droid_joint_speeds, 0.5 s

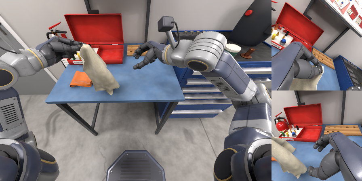R joints 39 80 -56 120 61 -75 91, 454 -3 1093, 11 73 -68, 99 -5 11, 49, tips 15 15 124, 24 79 126, 7 79 125, -10 40 66, -21 39 60. L joints 65 55 -37 123 71 -72 83, 472 198 1143, 41 -88 -26, -91 -42 0, 0, tips 16 -39 125, 18 -53 126, 7 -45 63, -10 -43 56, -22 -42 51. Torso joints 486. Base. Head 0 52. Camera 108 0 1340, 61 0 -79, 0 -100 0

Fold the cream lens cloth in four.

[0.24, -0.58, -0.08, 0.26, -0.31, 0.27, 0.18, 0.49, 0.000, 0.000, 0.000, 0.000, 0.000, 0.000, 0.000, 0.000, 0.000, 0.000, 0.000, 0.000, 0.000, 0.000, 0.000, -0.12, 0.24, 0.08, -0.07, 0.00, -0.05, 0.18, 1.00, 0.000, 0.000, 0.000, 0.000, 0.000, 0.000, 0.000, 0.000, 0.000, 0.000, 0.000, 0.000, 0.000, 0.000, 0.000, 0.000, 0.000, 0.000, 0.000, 0.00, 0.00]
